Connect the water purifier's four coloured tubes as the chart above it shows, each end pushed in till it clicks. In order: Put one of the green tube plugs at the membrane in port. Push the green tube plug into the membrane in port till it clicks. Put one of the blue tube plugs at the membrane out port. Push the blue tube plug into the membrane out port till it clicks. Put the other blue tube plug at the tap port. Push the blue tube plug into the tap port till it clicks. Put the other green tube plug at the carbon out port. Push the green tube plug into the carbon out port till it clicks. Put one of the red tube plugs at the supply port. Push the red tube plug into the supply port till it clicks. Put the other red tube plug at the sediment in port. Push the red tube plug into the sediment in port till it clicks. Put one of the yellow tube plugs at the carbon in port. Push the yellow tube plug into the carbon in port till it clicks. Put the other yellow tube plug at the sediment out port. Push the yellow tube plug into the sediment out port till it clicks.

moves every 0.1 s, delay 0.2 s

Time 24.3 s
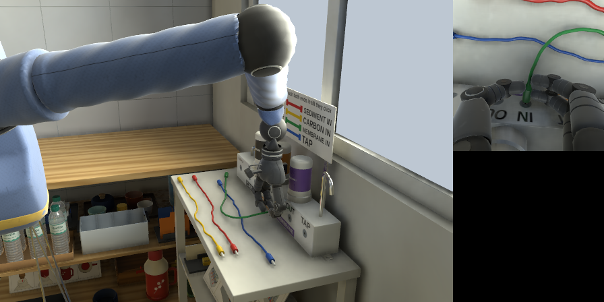C519 R530651530500600500464500593008t500483659i515513660m485515661e511517434

Ri500494500
hold
Rt500502500i500497499
Rt500508497i500495496m500495498
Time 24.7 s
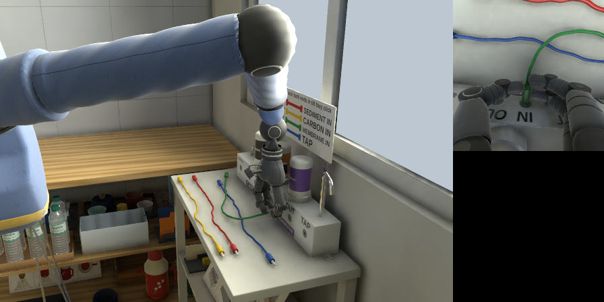C519 R530651530500600500464500593008t500481659i515508661m485515660e511517434

Rt500514493i500490493m500490495
Rt500518489i500486491m500486493
hold
Rt500517489i500487492
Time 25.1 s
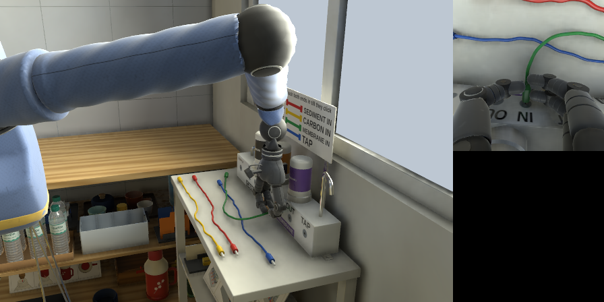C519 R530651530500600500464500593004t500483659i515507660m485513659e511517434

R499499501500499500500t500518489m500486493
hold
Ri500488492
R500499501i500487492
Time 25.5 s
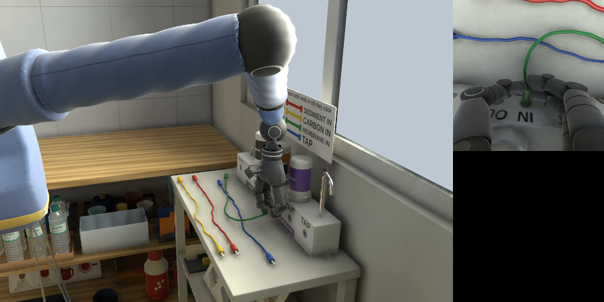C519 R530651530500600500464500593002t500484659i515504660m485513659e511517434

R502499502
R505499503
R507499504
R509498504
R509499504
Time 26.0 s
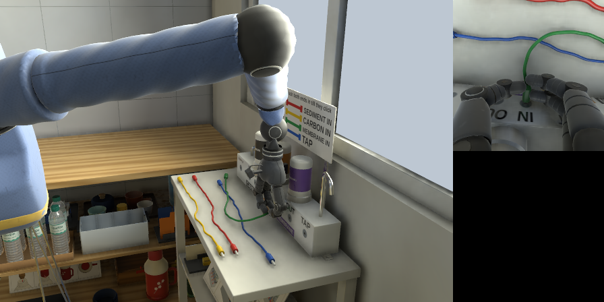C519 R531651530500600500464500593001t500484659i515503660m485513660e511517435

R509499504
hold
hold
R503499502
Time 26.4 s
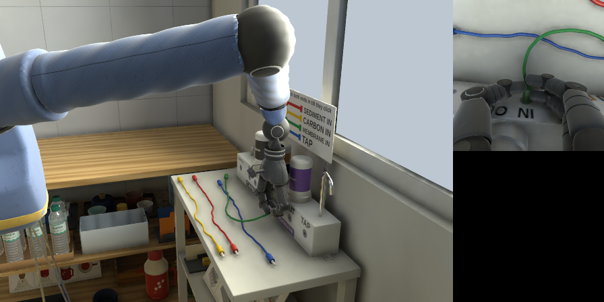C519 R532651530500600500464500593001t500484659i515504660m485513660e511517435

R500499501
R498499501
R497499500
R497499500
hold
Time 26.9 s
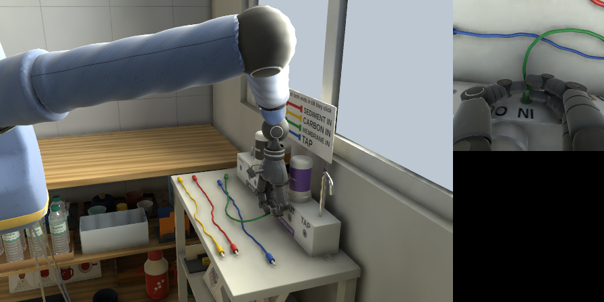C519 R532651530500600500464500593001t500484659i515504660m485513660e511517435

hold
R497498501t500516490i500490493m500487494
R498497501t500507495i500501497m500495497
R498497501t500497499i500513499m500505499
R497496500500500500500t500494500i500515500m500508500e500499501
R495491499501504499500t500493500i500514500m500509501e499497495
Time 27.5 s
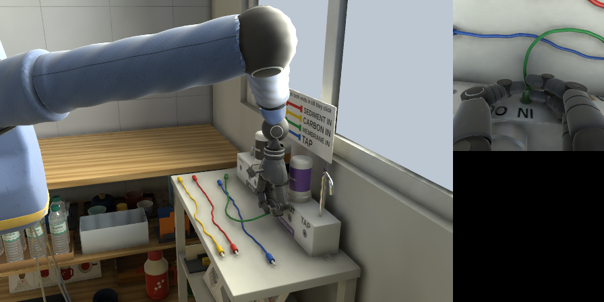C519 R532651530500600500464500593002t500484660i515505660m485512660e511517435

R493485498502509497500t500495500i500508501m500506501e497495487
R490479494503514496500t500499499i500503500m500502500
R488475490504519496500
R487475484505521495500i500499500
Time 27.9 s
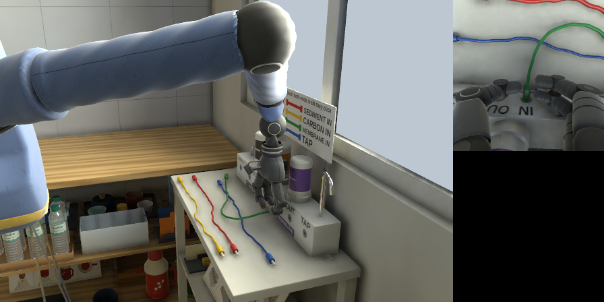C519 R530646530503600502473499596022t500477659i515521660m485521660e509514429

R487477477505522495500
R489483472505522495500e489499459
R491489469505523495500e489503460
R494493468505523495500e488505460
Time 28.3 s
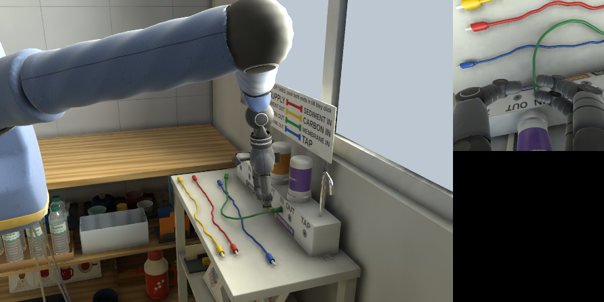C519 R525636521512599507504492600020t500478658i515521660m485521660e505512412

R495496466505523495500
R497498467503522498500
R500498469501522502500
R502499471500522505500
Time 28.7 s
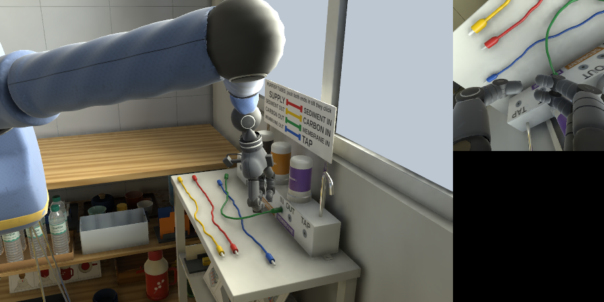C519 R523634509521597510534484593020t500478658i515521660m485521660e501514399

R503500471500523507500e492504481
R504502471500523508500e493504485
R504506472499522508500
R504513477499522507500
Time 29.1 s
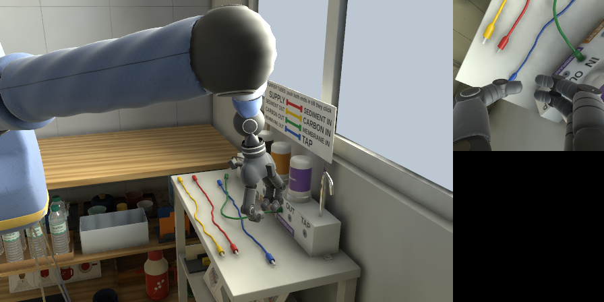C519 R524634495518598505564485575020t500478658i515520660m485521660e497516389

R504519482500522507500
R502520488500520507500
R501519495500516505500
R499514499500512504500e503507503
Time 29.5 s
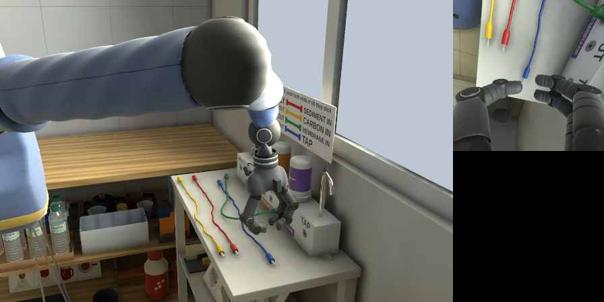C519 R526642483505600500589495546020t500478658i515520660m485521660e495523384

R499510500500509503500
R499504501
hold
hold
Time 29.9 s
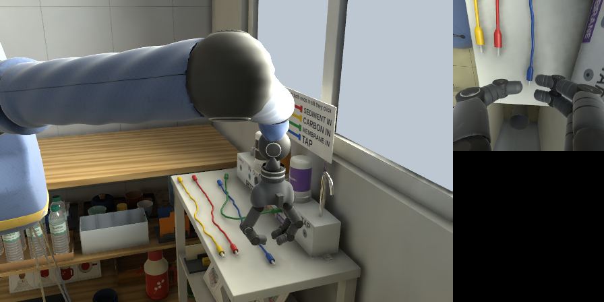C519 R526648483500600500595500531020t500478658i515520660m485521660e496524386

hold
R500503502
R500509503
R500515504
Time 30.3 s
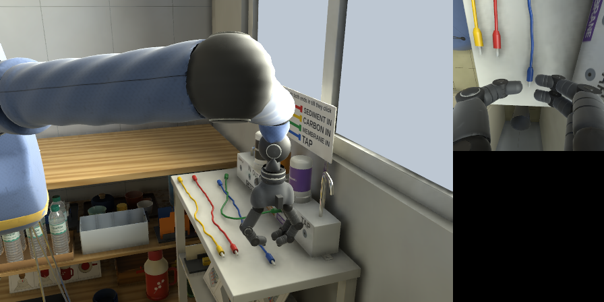C519 R526648483500600500595500530020t500478658i515520660m485521660e496525386

R499517504
R499515503
R499513502e503506504
R499510501e502505502
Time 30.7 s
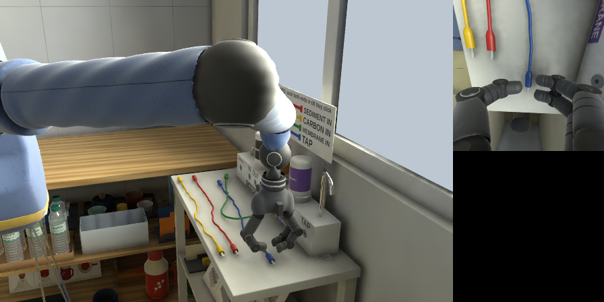C519 R526654484499600500595501530020t500478658i515520660m485521660e498527388

R499508501e502506503
R499507500e501505501
R499504500
R499501500
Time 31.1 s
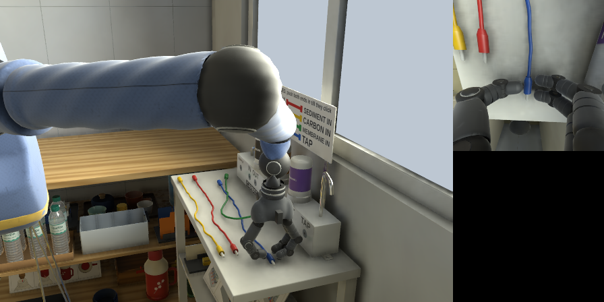C519 R526660485500600500595500530020t500478658i515520660m485521660e500530390

hold
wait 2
Rt500504500i500495500m500495500
R499497500
Rt500504500i500495500
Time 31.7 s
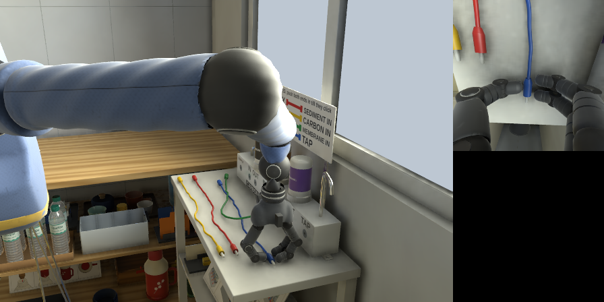C519 R527662485500600500595500530020t500478658i515520660m485521660e500530390

Rt500503500i500495500m500495500
Rt500503500i500495500
Rt500498500i500495500m500501500
Rt500503498i500498499m500498499
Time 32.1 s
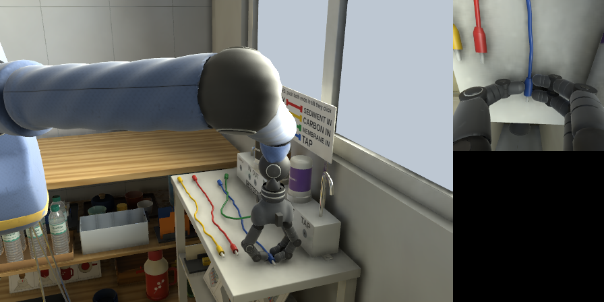C519 R527661485500600500595500530011t500482658i515515660m485516660e500530390

Rt500508495i500495496m500494496
Rt500512493i500493495m500491495
Rt500510494
R499496501500498500500t500510495i500491495m500491496
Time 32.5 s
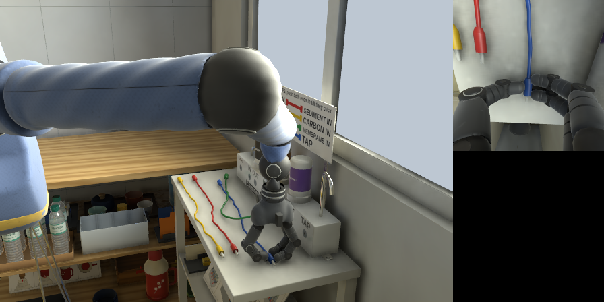C519 R527661485500600500595500530009t500483658i515513660m485515660e500530390

R499493501501495500500
R499489500501491499500t500511495i500490495
R498486500501488499500
R499482501501486499500
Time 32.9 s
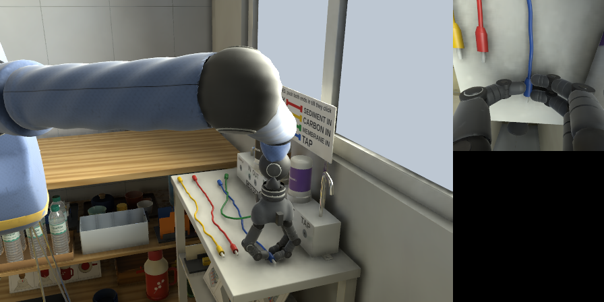C519 R527660485500600501594500534007t500484657i515513660m485514659e499529389

R499479501502483499500
R498476503502480499500e495489494
R497475506502477499500e496487497
R495476511502476499500
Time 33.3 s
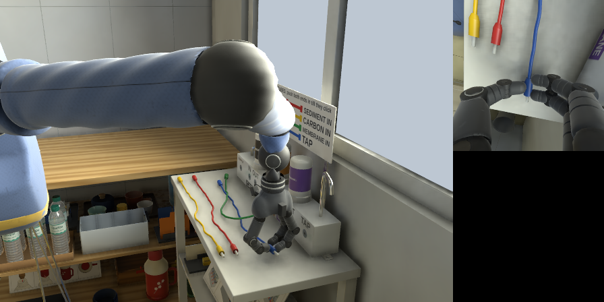C519 R527653485501600503585498553007t500484658i515513660m485514659e497527386

R493479515502476499500
R492484519502476499500
R492490522502476499500e505494512
R491494524503476499500e505495512
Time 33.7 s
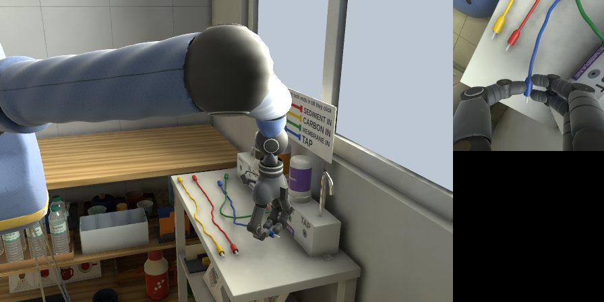C519 R525644489501600506561494579007t500484658i515513660m485514659e496522386

R491497525503476499500e506497514
R491501525503477499500e507499516
R492503525502477499500
R495504524503476499500
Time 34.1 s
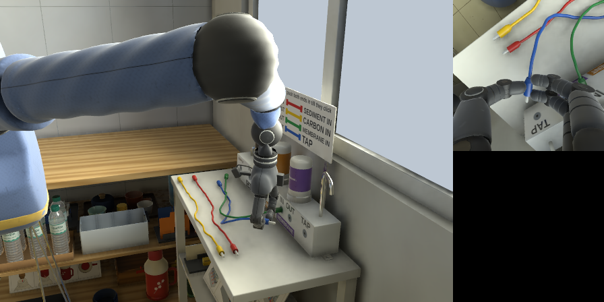C519 R522641499500599510528490596007t500484658i515513660m485514659e498519392

R498506523503476499500
R503510517503477499500
R509513512503479499500e506505514
R513512508502483499500i500489493m500491496
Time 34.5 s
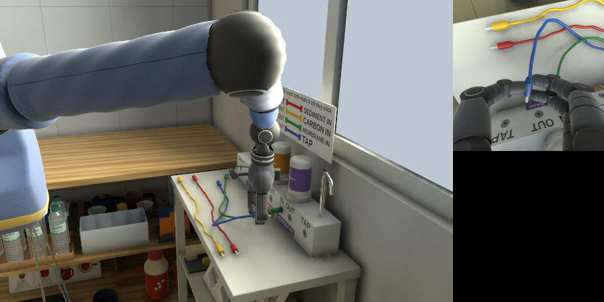C519 R520644510497599513492487599007t500484658i515513660m485514659e502519400

R514508506502488499500
R514504506501494499500
R513501505
R507499503
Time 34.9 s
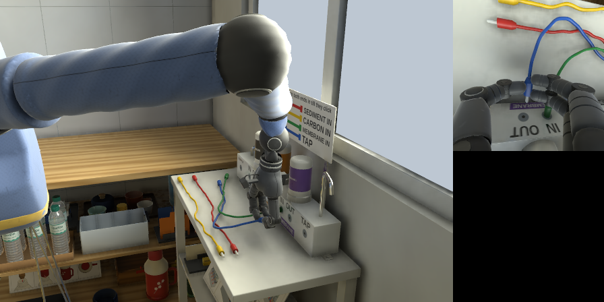C519 R526650514494599514465484592007t500484658i515513660m485514660e505520407

R501499501
hold
R499498500
R500498500
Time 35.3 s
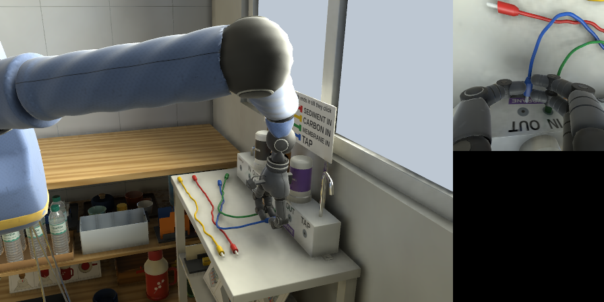C519 R529650516494599514464485592007t500484658i515513660m485514660e505521408

R506499501
R512500502500501500500
R513500503
R510499503e502500506
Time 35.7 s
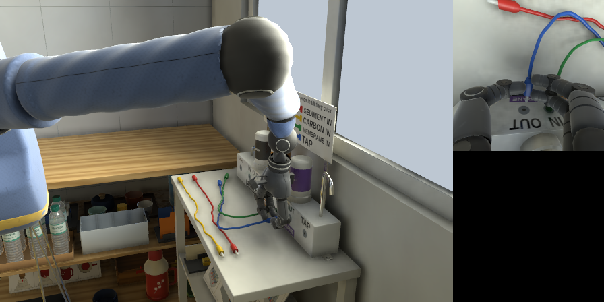C519 R531650516494599514465485592007t500484658i515513660m485514660e505521408

R507498503e502500507
R505498502e501500503
R503498501
hold
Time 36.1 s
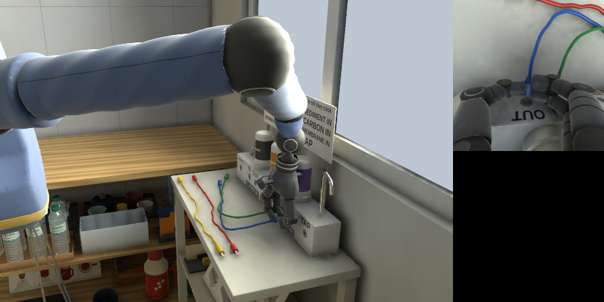C519 R536651517494599514465484593007t500484658i515513660m485514659e506521410

hold
hold
R502499502t500513492i500486491m500489495
R505499502t500514492i500485491m500488495
R505498502t500515492i500484490m500487495
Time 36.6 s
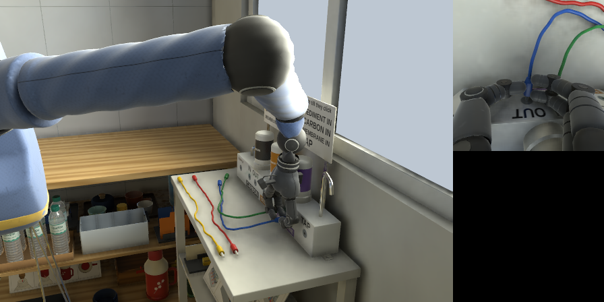C519 R537651517494599514465484593007t500484658i515513660m485514659e506520411

R503498502
hold
hold
Rt500512493i500488492m500490495
R500499501t500504498i500496498m500497499
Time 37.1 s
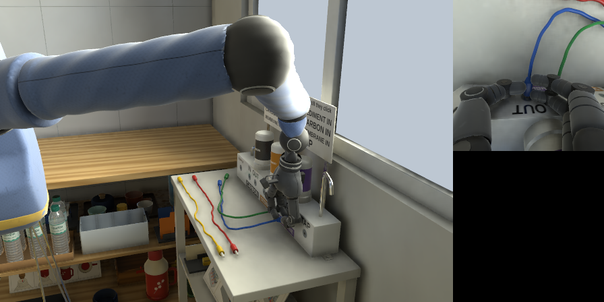C519 R538651517494599514465485593007t500484658i515513660m485514660e507520412

Rt500499500i500501500m500501500
Rt500498500i500502500m500502500
Rt500496500i500504500m500503500
Rt500496500i500504500m500504500
Rm500504500
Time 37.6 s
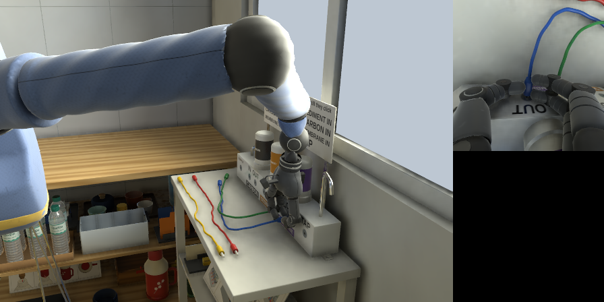C519 R538651517495599515465485592010t500483658i515514661m485515660e507520412

Rt500499500
R498498501m500504501
R496498500
R493498498m500503501
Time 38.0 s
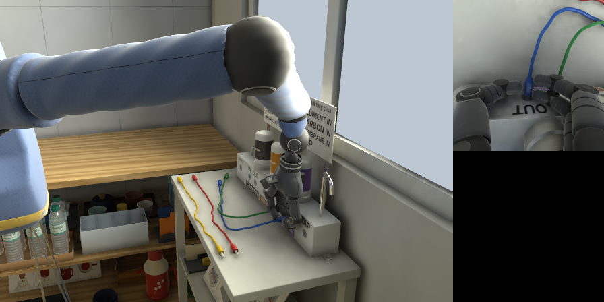C519 R538651517495599515465484592016t500479658i515518661m485517660e507520412

R491499498i500501499m500501500
R492499498m500499500
R495499499
hold
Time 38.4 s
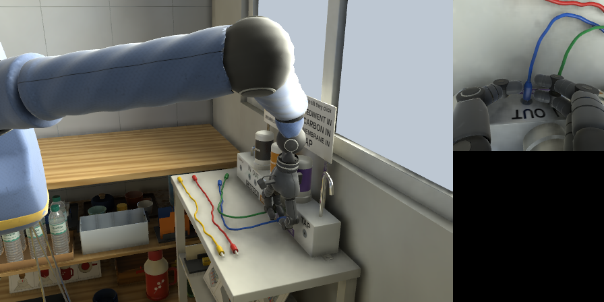C519 R535651517494599514465485593018t500479658i515519660m485520660e506521410

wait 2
Rt500505500i500495500m500495500
hold
Ri500495500m500495500
Rt500501500i500495500m500499500
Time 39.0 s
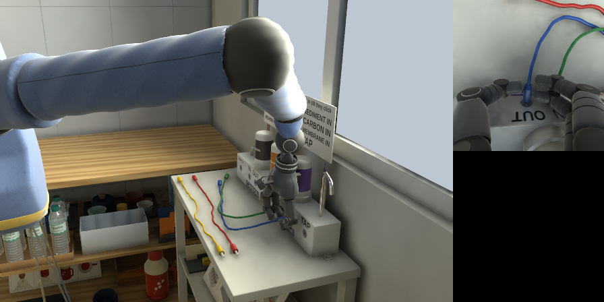C519 R535651517494599514465484593016t500480658i515518660m485518660e506521410

Rt500498500i500495500
Ri500495500m500500499
Ri500495500
Ri500495500
